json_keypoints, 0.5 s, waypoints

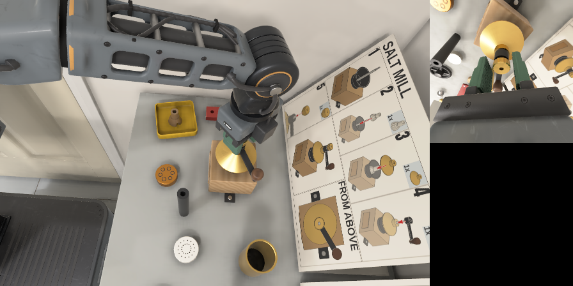R 668 159 930, 0 0 -100, 73 68 0, 35. Camera 596 -111 1380, 5 49 -87, 100 5 8
{"arm": {"points": [668.9, 159.6, 1049.5, 648.4, 140.4, 929.7, 688.5, 177.9, 929.4]}}

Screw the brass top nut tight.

{"arm": {"points": [668.6, 160.1, 1049.9, 668.1, 132.0, 930.0, 669.0, 186.8, 929.7]}}
